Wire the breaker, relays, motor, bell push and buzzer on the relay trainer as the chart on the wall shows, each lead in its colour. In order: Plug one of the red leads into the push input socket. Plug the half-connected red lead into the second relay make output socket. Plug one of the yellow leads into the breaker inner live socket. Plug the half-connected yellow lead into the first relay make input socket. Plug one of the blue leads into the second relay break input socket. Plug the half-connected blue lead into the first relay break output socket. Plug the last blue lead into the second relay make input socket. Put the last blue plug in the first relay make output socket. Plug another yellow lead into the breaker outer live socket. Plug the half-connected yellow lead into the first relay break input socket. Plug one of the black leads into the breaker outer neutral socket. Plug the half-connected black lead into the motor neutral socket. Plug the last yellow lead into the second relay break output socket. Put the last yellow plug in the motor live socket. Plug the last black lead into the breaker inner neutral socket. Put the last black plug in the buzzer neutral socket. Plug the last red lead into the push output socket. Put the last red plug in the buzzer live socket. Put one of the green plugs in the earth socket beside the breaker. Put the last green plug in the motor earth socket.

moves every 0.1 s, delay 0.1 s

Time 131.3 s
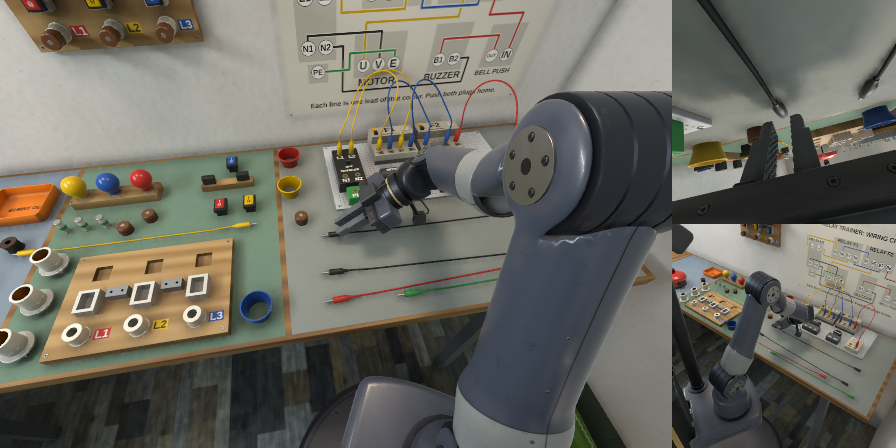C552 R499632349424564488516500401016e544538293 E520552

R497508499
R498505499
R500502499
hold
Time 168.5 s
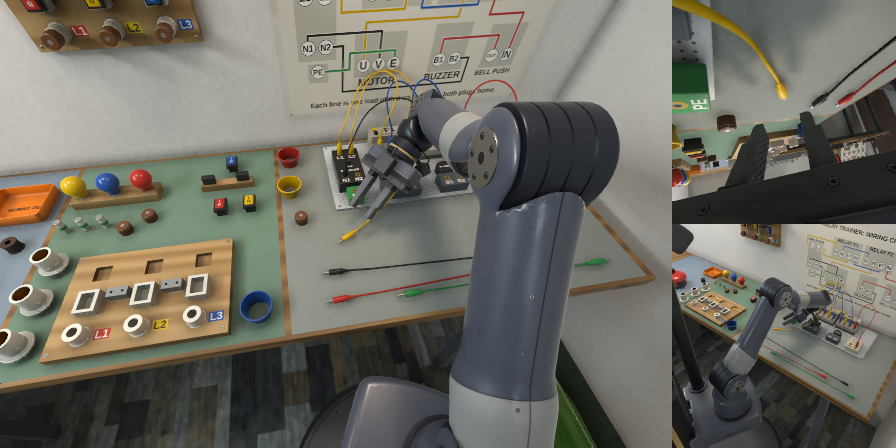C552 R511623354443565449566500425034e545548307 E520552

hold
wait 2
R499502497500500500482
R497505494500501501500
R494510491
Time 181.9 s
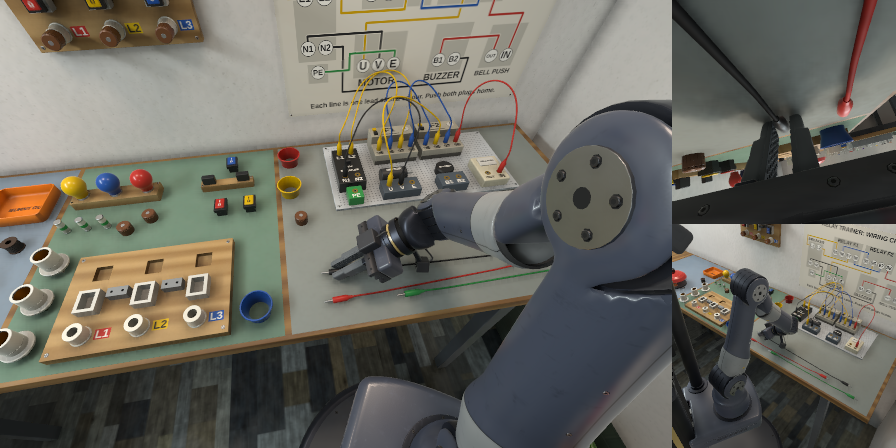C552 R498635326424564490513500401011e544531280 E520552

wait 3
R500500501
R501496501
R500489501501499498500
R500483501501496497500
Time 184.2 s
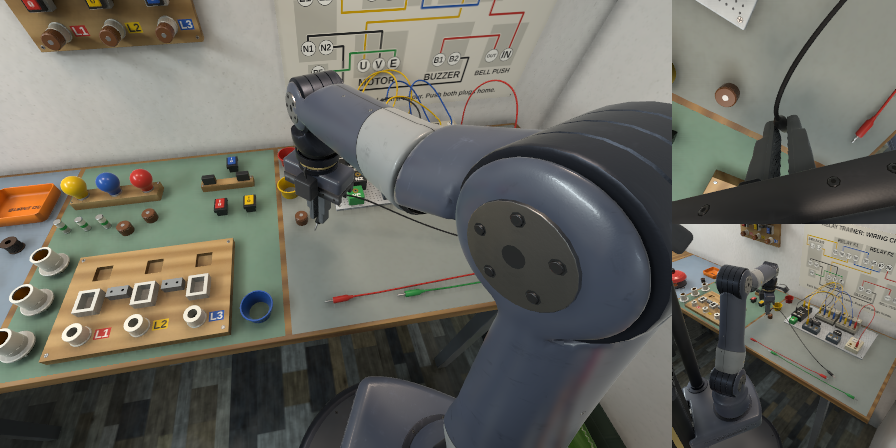C552 R492615346499600498586500449010e530531275 E520552

R518485533516483493500
R517485533516483494500
R517485532517482496500
R518486532517482497500
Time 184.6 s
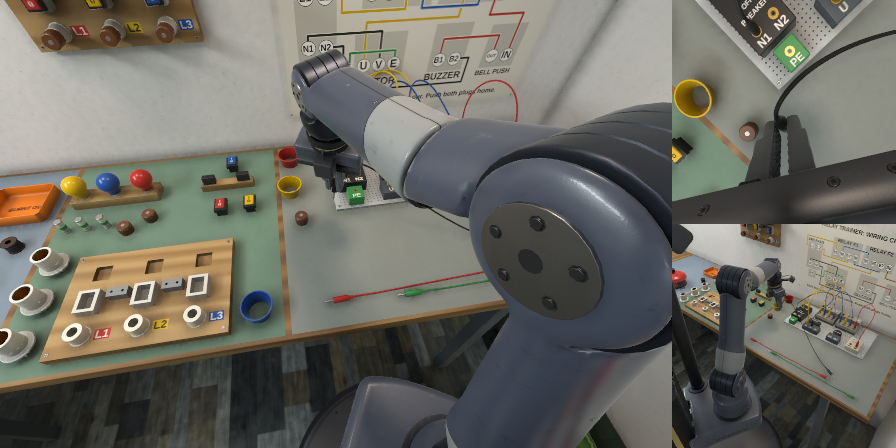C552 R499608361506597522596500474010e532530274 E520552

R518490533517483498500
R517497533517483499500
R516507530516484500500
R514516528515485501500
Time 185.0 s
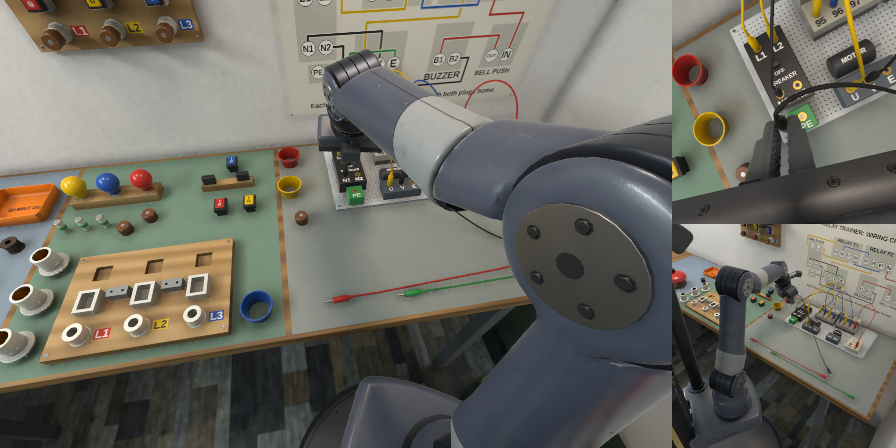C552 R505605374501590544600500497010e536529272 E520552

R511523522512488502500
R509525515508492502500
R506522509505496501500
R503515504502498500500
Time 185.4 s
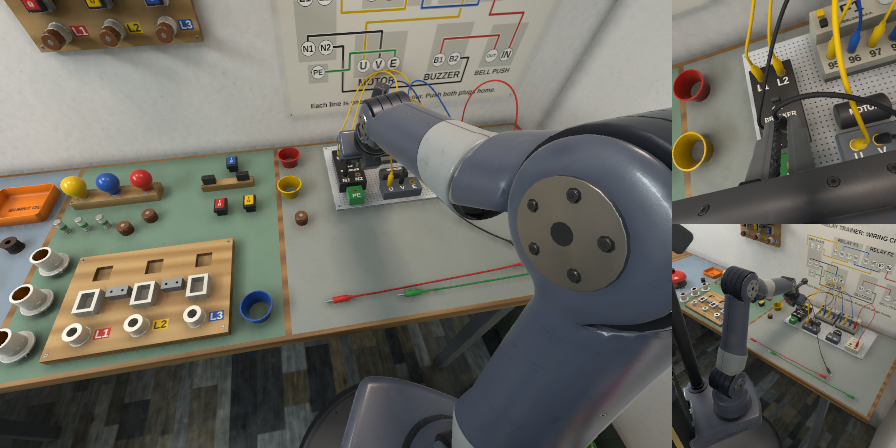C552 R511614386488579561598500519010e537530276 E520552

R500509500
R500506499
hold
hold
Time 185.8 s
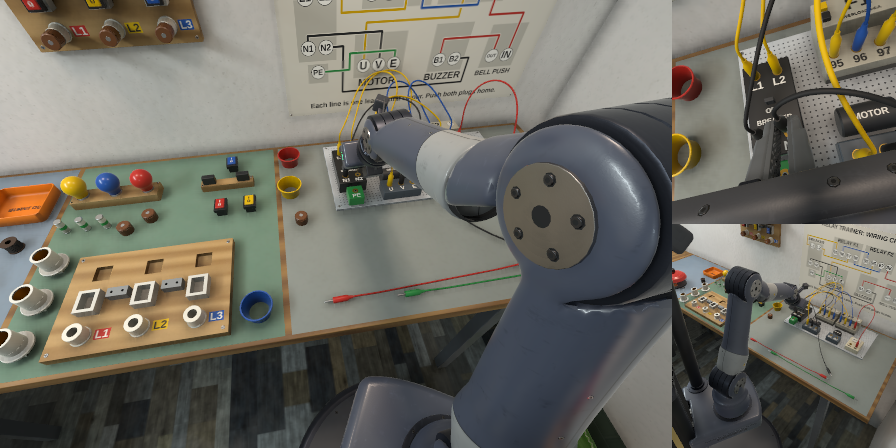C552 R512619387487578562598499521010e537531279 E520552

hold
R501501498501500501500
R501504498502500501500
R501504498
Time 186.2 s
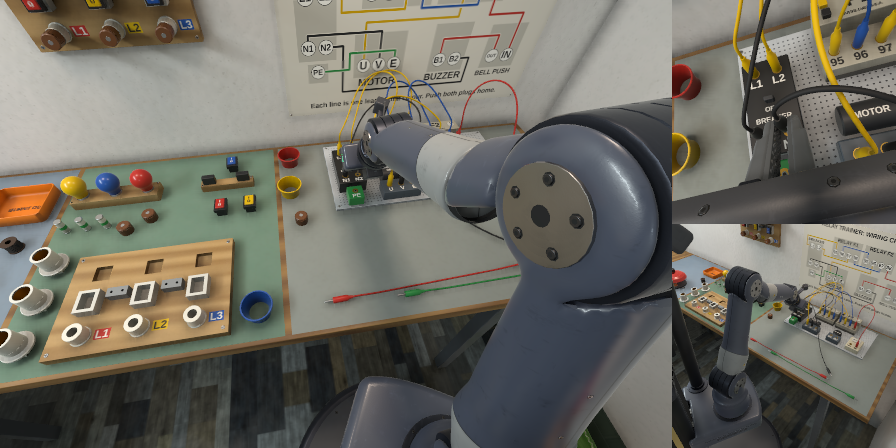C552 R512620387487577562598500521010e537531279 E520552

R501504499
R501504499
R501504499
hold
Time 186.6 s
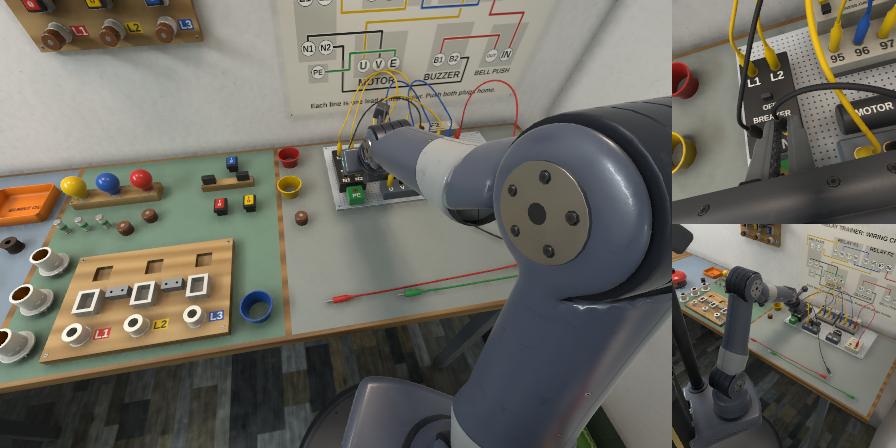C552 R512622386486576563598500521010e537532280 E520552

hold
R500506499
R500511499
R501516499
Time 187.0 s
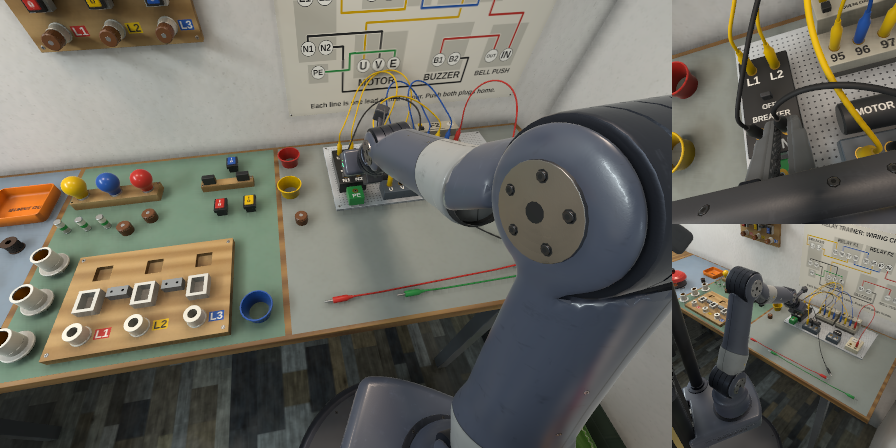C552 R512622387486576564598500521010e537532280 E520552

R501517499
R501519499
R501516499
R501513499
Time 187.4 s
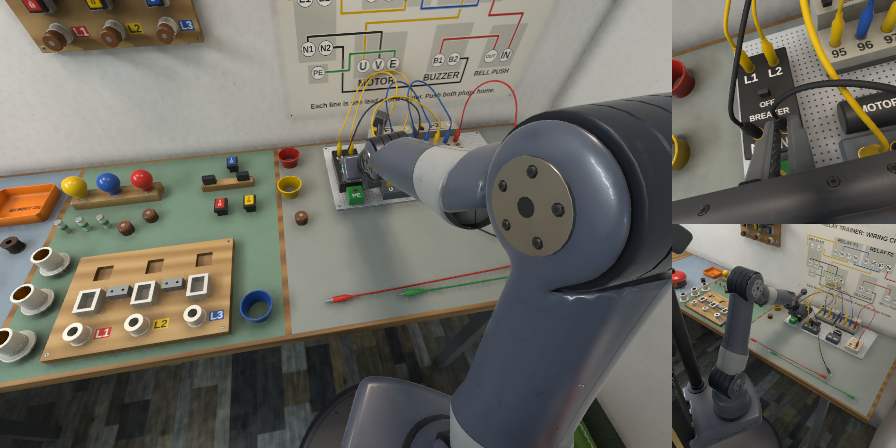C552 R512625387486574566598500521010e537532282 E520552

R501510499
R501504499
R501499498
R501498498
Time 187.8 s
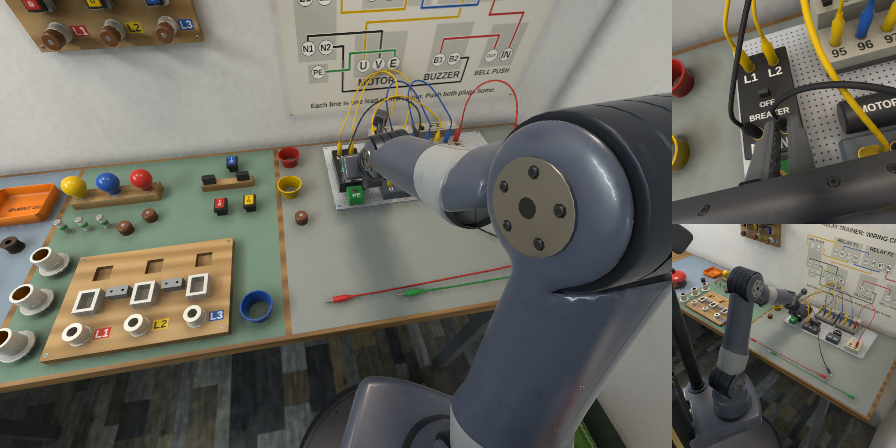C552 R512625387486575565598500521010e537532281 E520552

hold
hold
R501498499499500500510
R501498499499500500507
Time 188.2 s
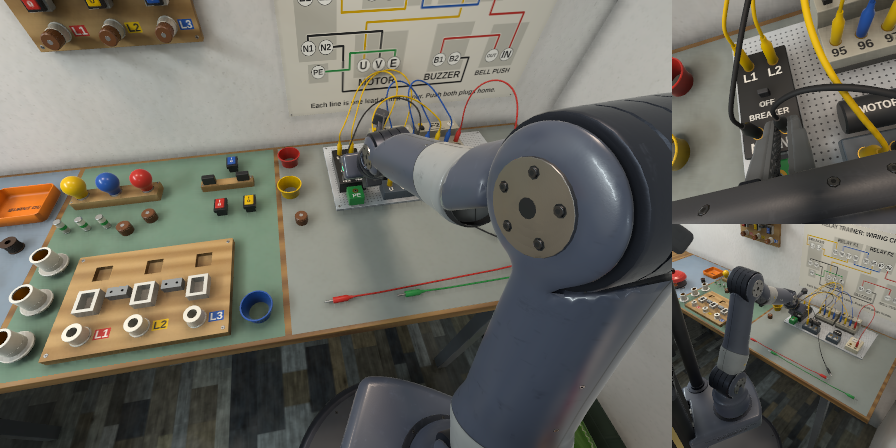C552 R512625386486576563598500521010e537532281 E520552

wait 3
R500500499
hold
R501498498
R502493495
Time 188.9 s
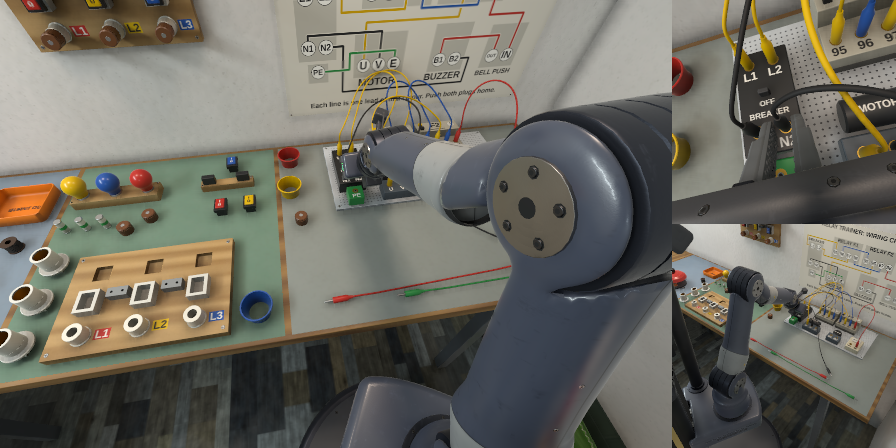C552 R512624386487577563598500521017e537532281 E520552

R502488492
R503484488
R505481482497498499500
R508483475493496498500
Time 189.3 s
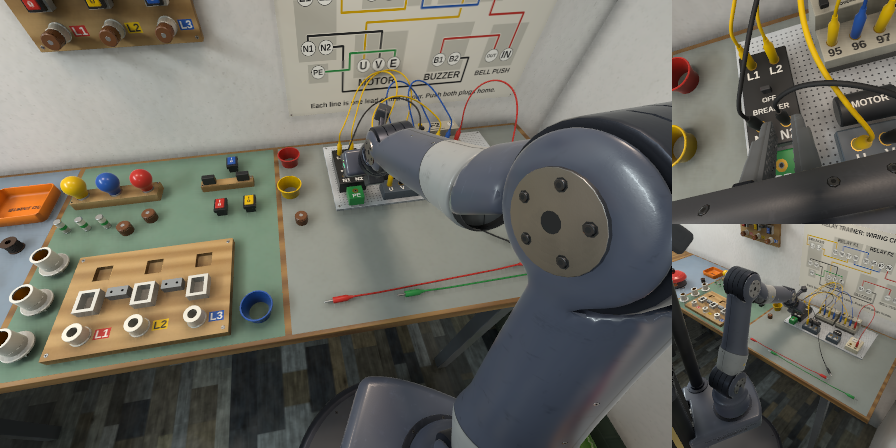C552 R512621384487577563598500521017e538530276 E520552

R511487470489494497500
R516494466485492496500
R521499465482490494500
R525502466480489493500
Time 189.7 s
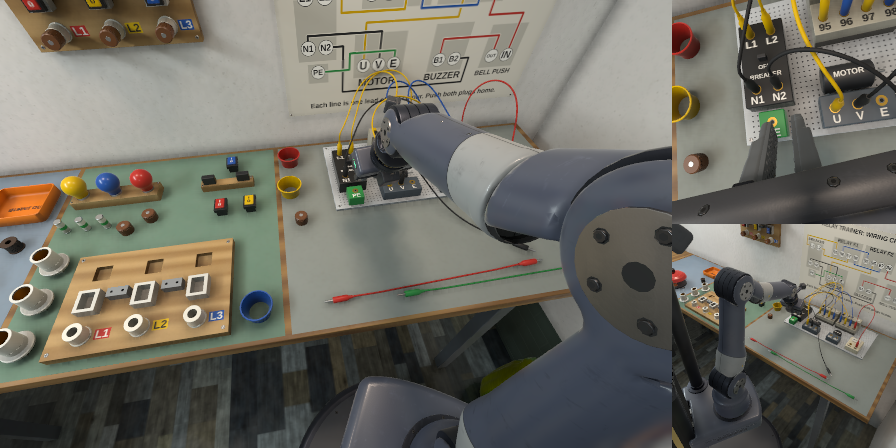C552 R517615371485586549596500530017e541528267 E520552

R529503471479488492500
R533503476480488491500
R537503480480488489500
R539503484481488488517
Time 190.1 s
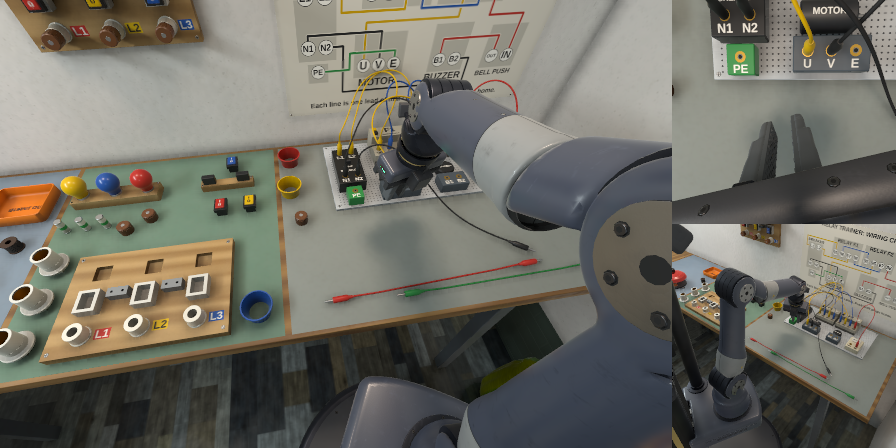C552 R527615359489597523590500544017e543528268 E520552

R541504488481488488500
R544503490481489487500
R545503493482489485500
R545503494483488485500
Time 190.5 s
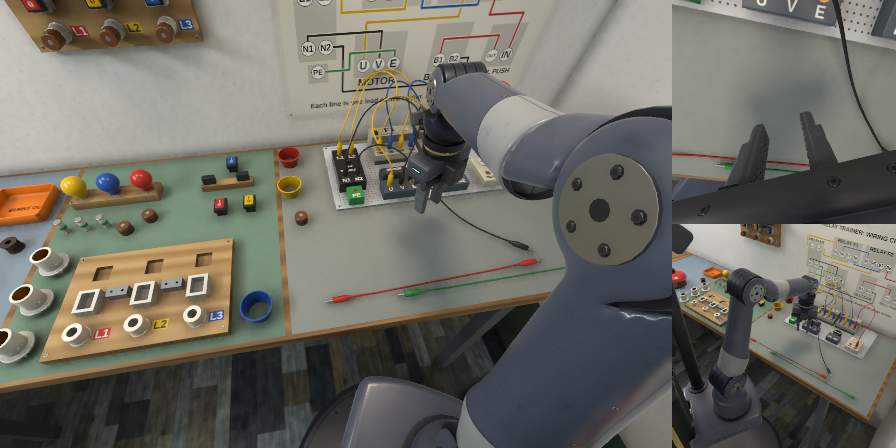C552 R547617352507599490579500561034e544531278 E520552

R546503495484488484500
R546503495485488483500
R545503494486488483500
R544505493486488483500
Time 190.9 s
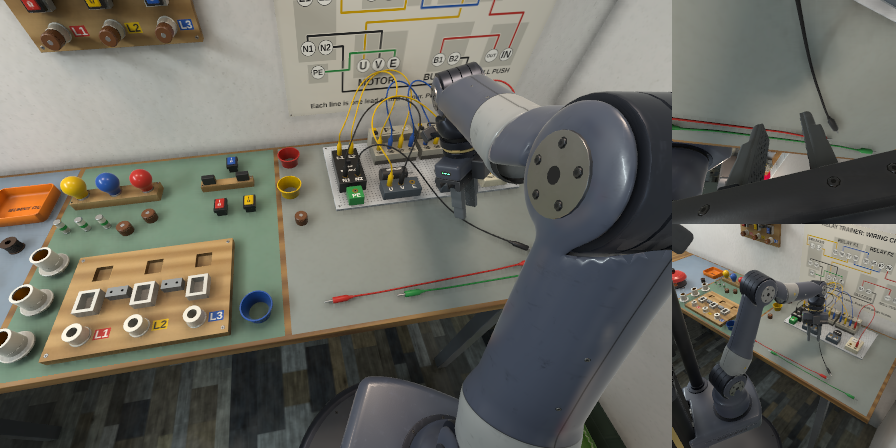C552 R566618350533590471567500574034e546535288 E520552

R541507492487489482500
R535509492490490484500
R527509493493491487500
R519509495495494491500
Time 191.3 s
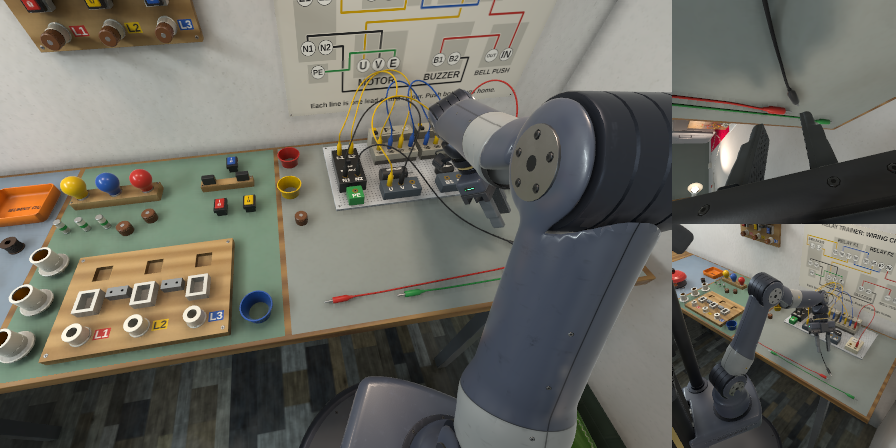C552 R582620347556574463555500583034e547538294 E520552

R510507497497497494500
R505504498
hold
hold
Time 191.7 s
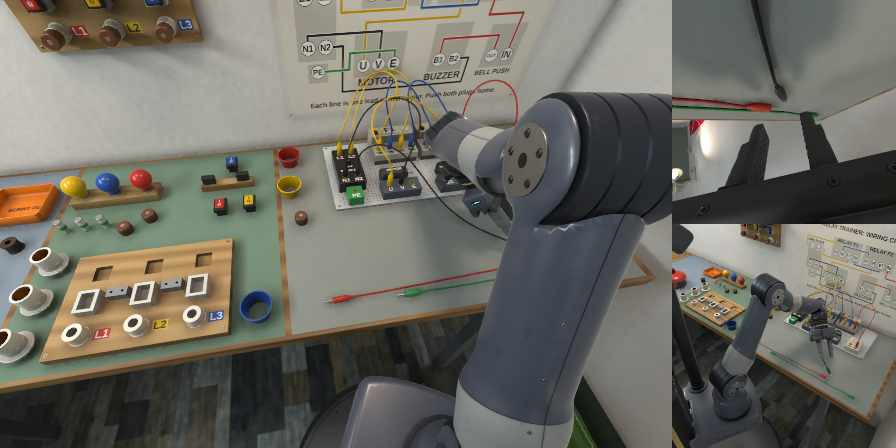C552 R589624345567564463549500587034e547540296 E520552

R500500499
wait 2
R502502498500500500482
R505505496
R510510494
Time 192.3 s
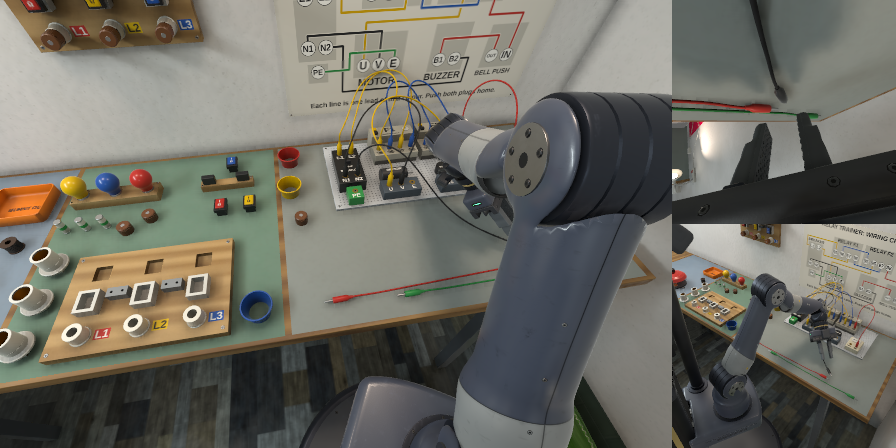C552 R590625345567564463549500587023e547540297 E520552

R513514493
R514515493
R512515494
R509514495
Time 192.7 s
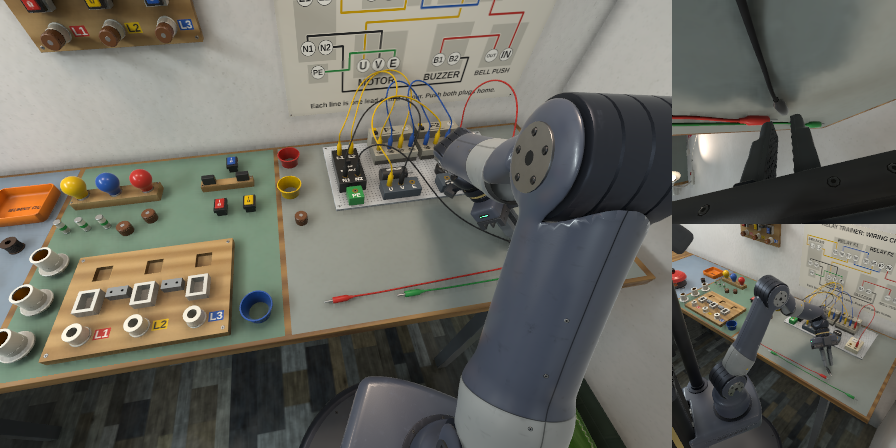C552 R594630343567564463549500587016e549541298 E520552

R505512496
R503508498
R502505499
hold
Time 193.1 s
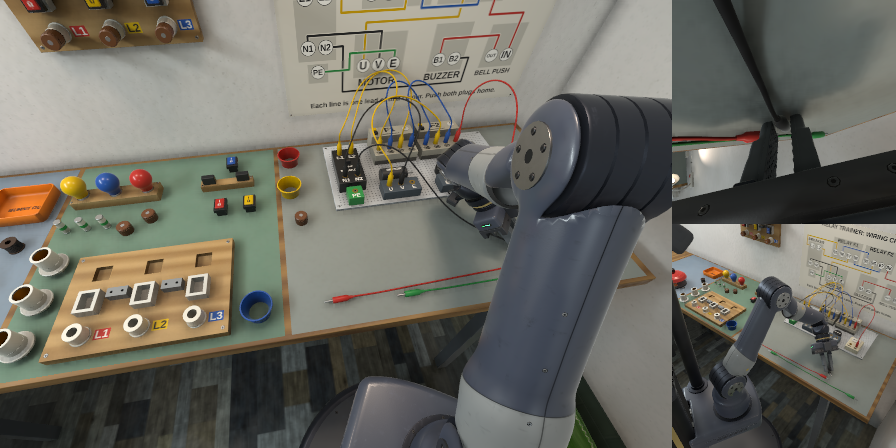C552 R597635341567564463549500587016e551542300 E520552

hold
R501502499500500500484
hold
hold
hold
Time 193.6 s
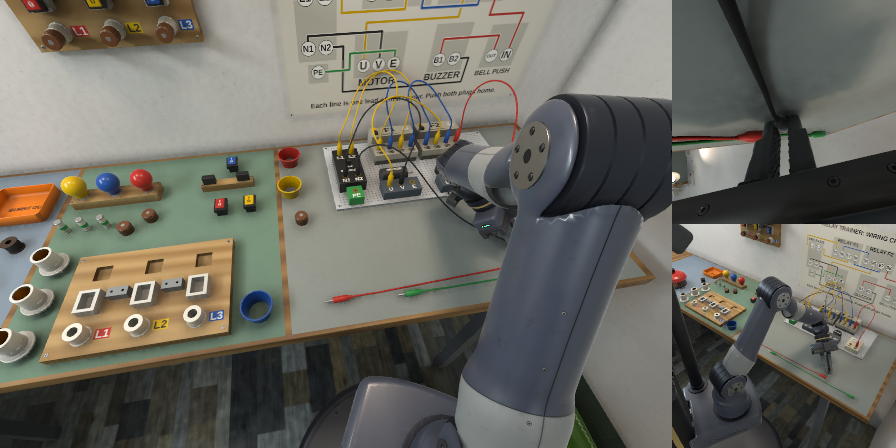C552 R597635341567564462549500587011e551542300 E520552

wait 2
R501499500
R501494501
R500484500501501502500
R498474500502503504500
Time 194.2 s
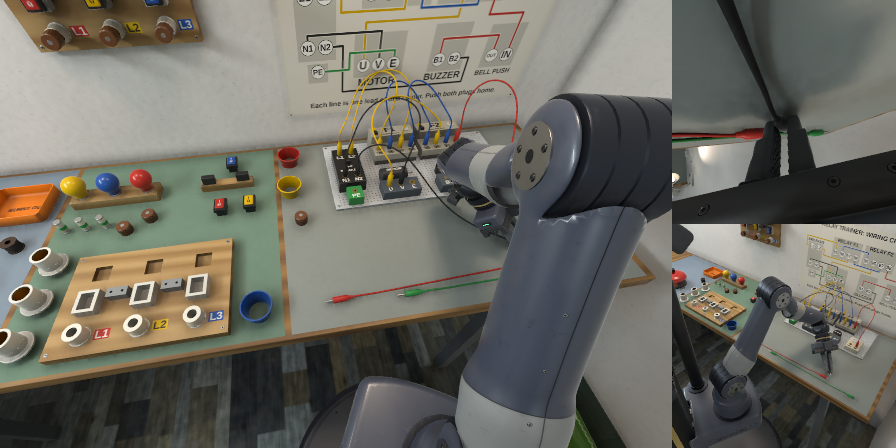C552 R597633341567564463549500587010e550542299 E520552

R498465500505505507500
R498457500507508510500
R498452500509511513500
R499449501510513514500
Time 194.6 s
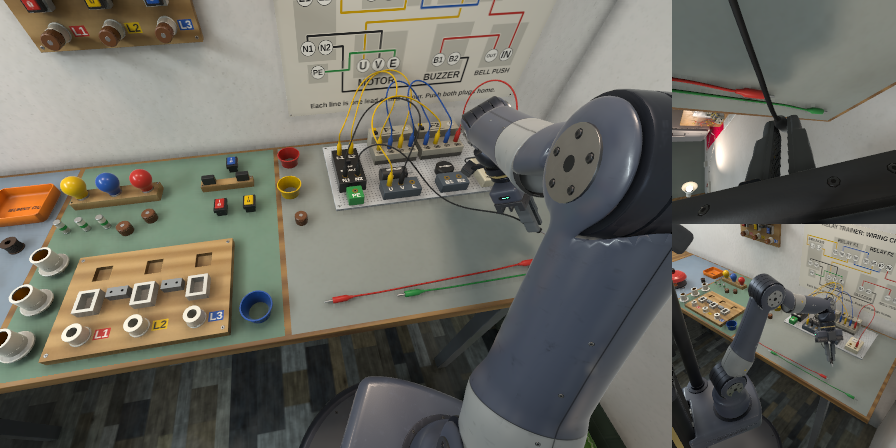C552 R596617342555575462557500582010e551536290 E520552

R498448503512513515500
R497449505513513514500
R496449507514514514500
R494451510515514513500
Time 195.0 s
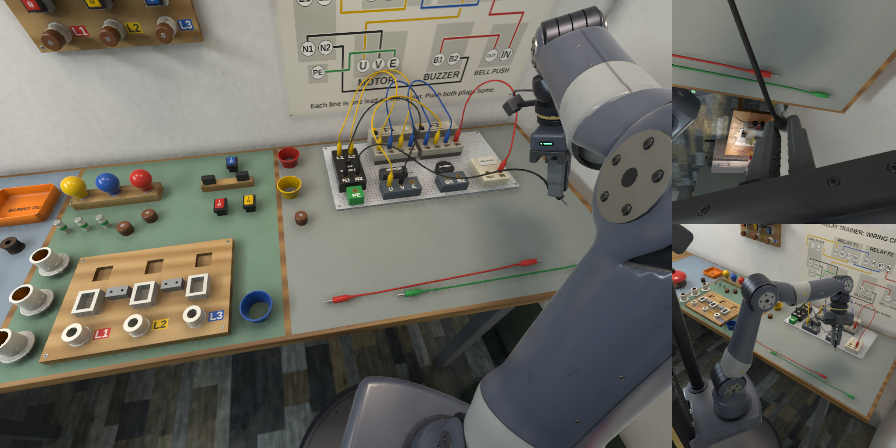C552 R595594344529591470573500569010e554532281 E520552

R491456516516514512500
R488463522516514512500
R485477528517514511500
R482490533518514510500
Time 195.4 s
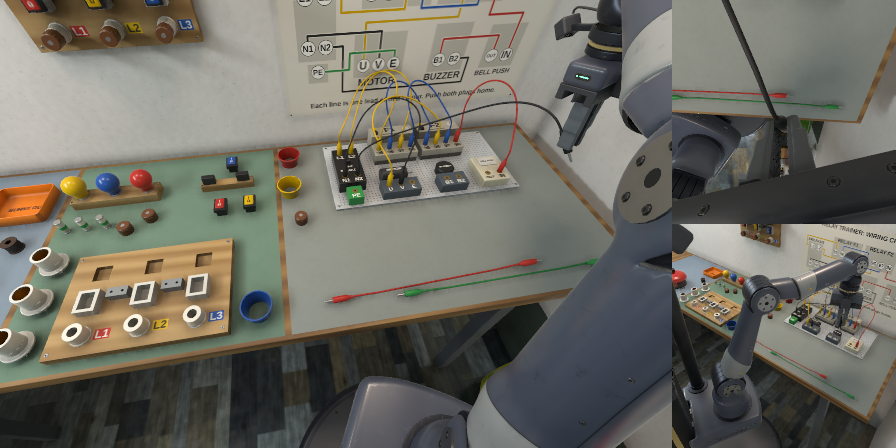C552 R591578351509599487584500554010e557532280 E520552

R481506536518514509500
R482521537519514508500
R483533534519514506500
R484539531520514505500
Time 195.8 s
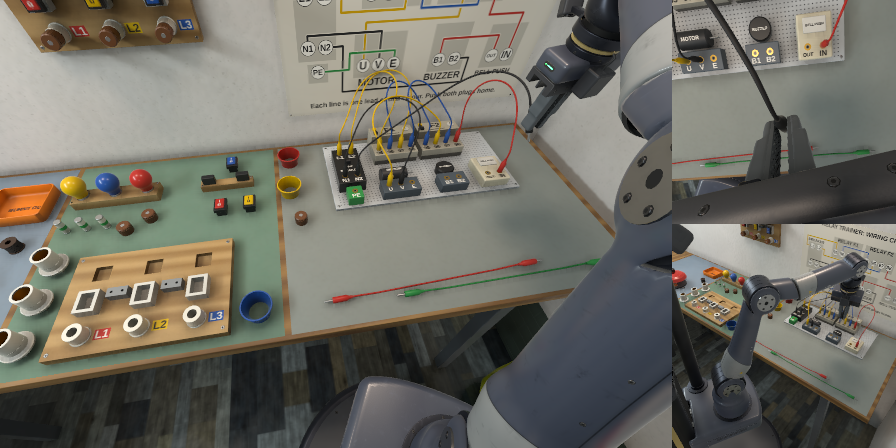C552 R582581368494598517595500532010e557532280 E520552

R485544528521513505500
R487547525521513504500
R489547522519513502500
R490545518517512501500
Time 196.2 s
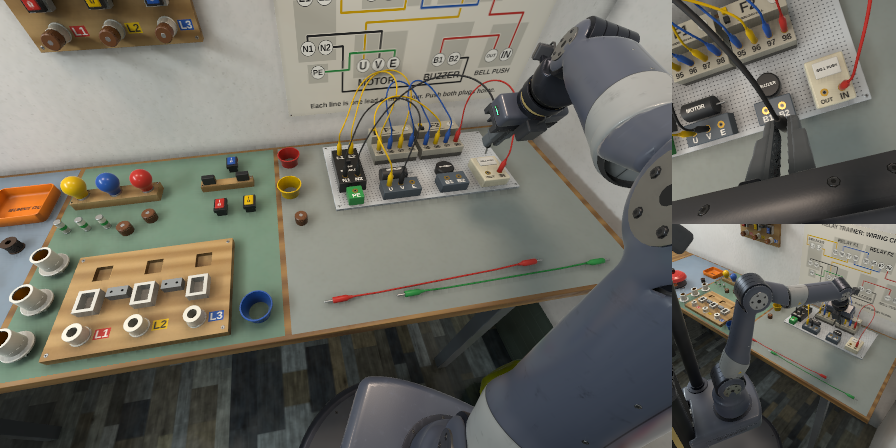C552 R576600381494589546599500512010e554530275 E520552

R492540513514510500500
R495534509511507500500
R498525505506504500500
R499517501502502500500
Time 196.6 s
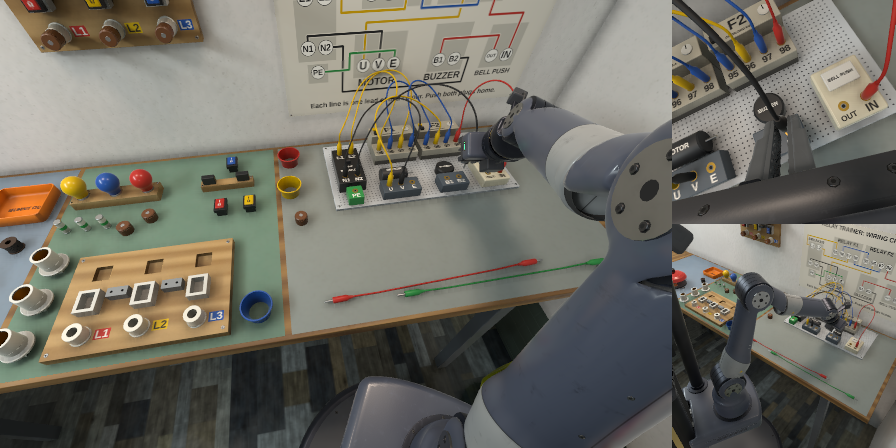C552 R573615386501579562600500499010e553531277 E520552

R499510500
R500506499
hold
R500500499
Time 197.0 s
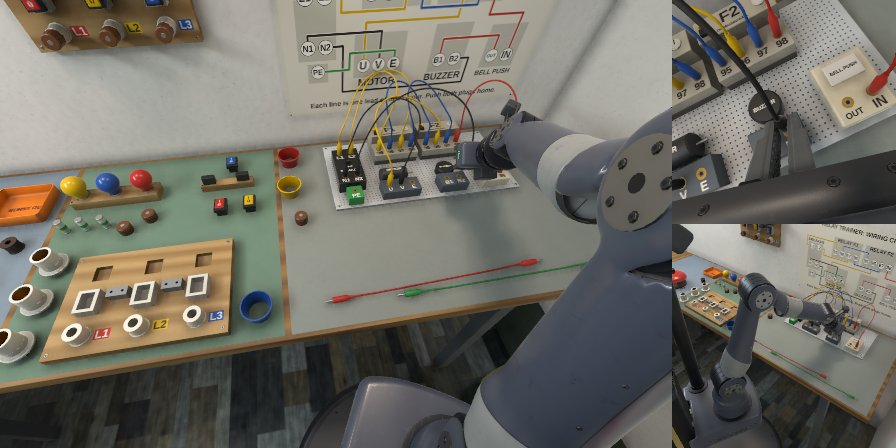C552 R573620387502578563600500497010e553532279 E520552

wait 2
R500502499501500500500
R500505499
R500505499501500500500
R500504500
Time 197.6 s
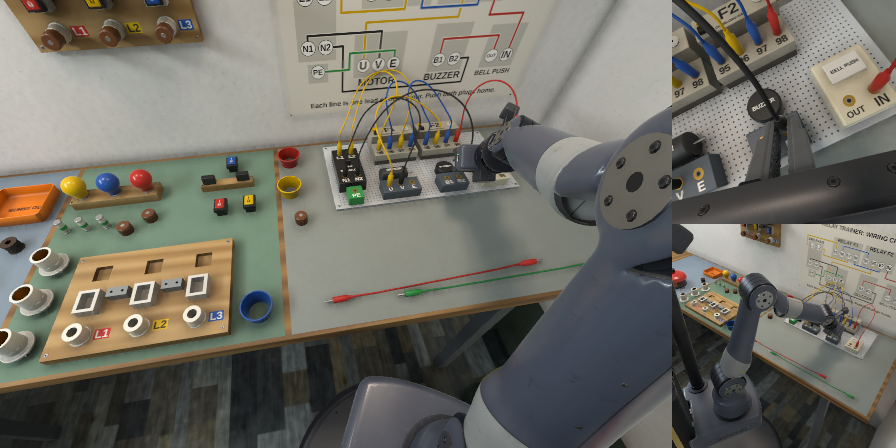C552 R572622387502577564600500497010e553532280 E520552

R500503499
R500504499
hold
hold
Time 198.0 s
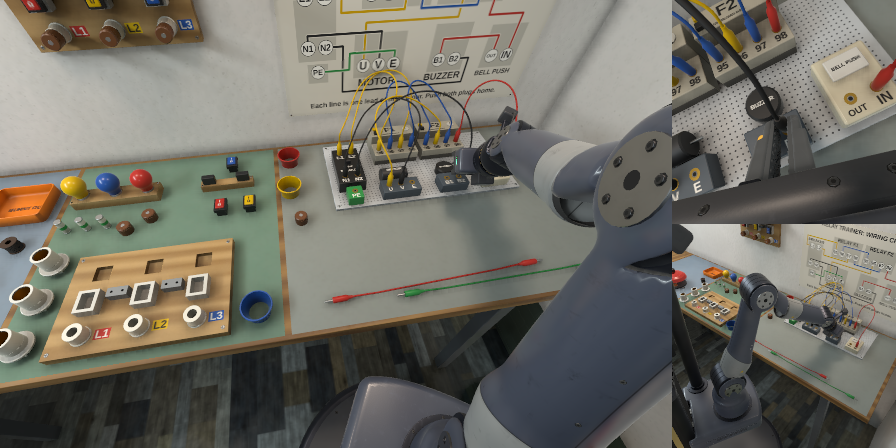C552 R572623387502577564600500498010e554532281 E520552

R500501500
hold
R500502500
R500506500
R500511500
R500515500
R500518500
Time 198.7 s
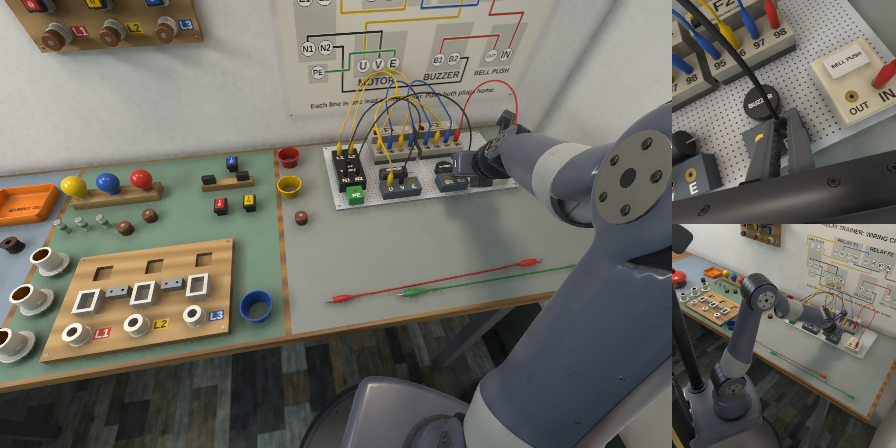C552 R572625387502576564600500497010e554532282 E520552

R500519500
R500516500
R500513500
R500509500
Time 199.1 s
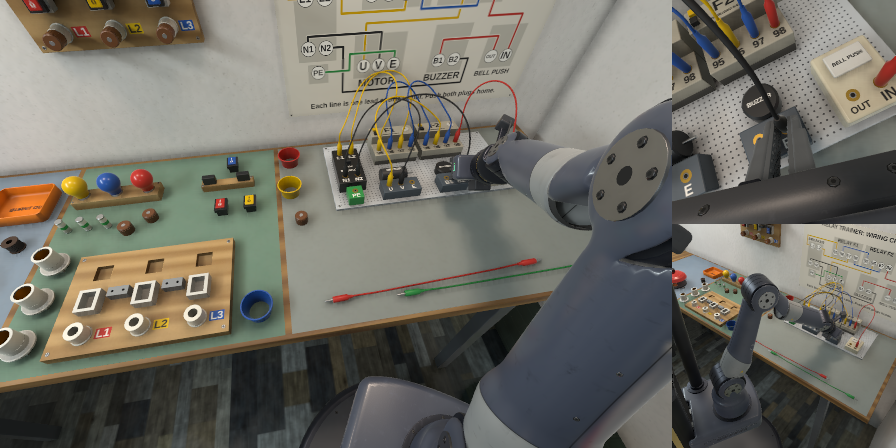C552 R573626387502575567600500497010e554533283 E520552

R500504500
R500499499
R500498499
hold
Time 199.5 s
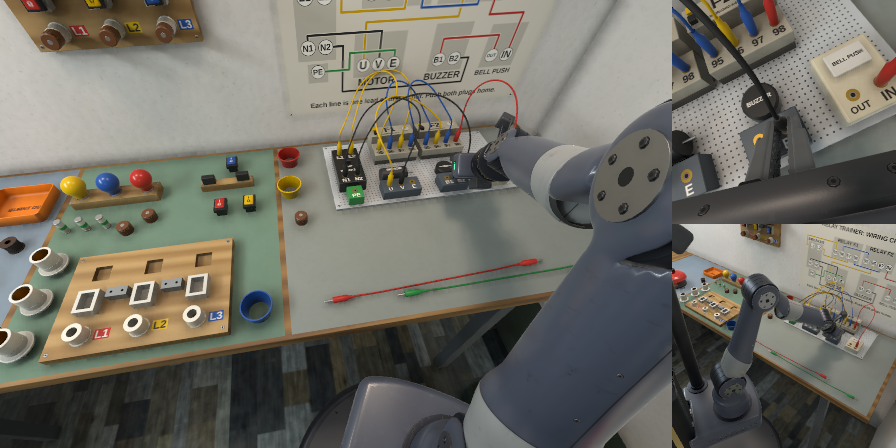C552 R572626387502576565600500497010e554533282 E520552

hold
R500498499500500500510
R500498499500500500507
hold
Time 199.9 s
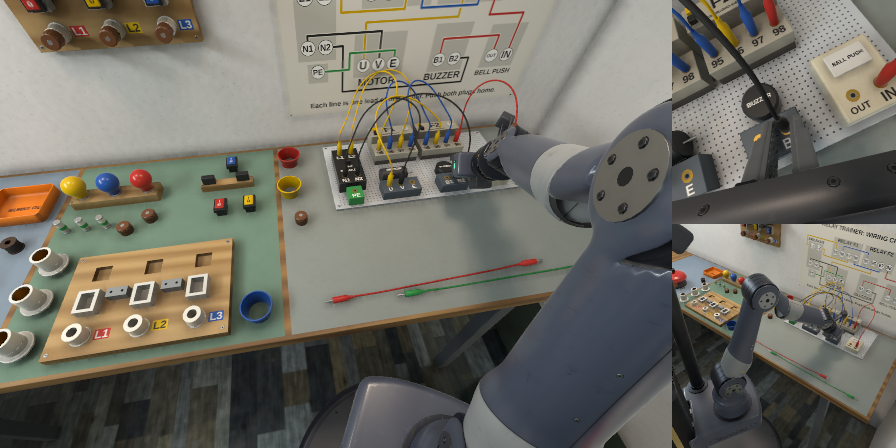C552 R572626387502577564600500497018e554533282 E520552

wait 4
R500499499
R500497497
R500491494
R500485491
R501480487499498500500
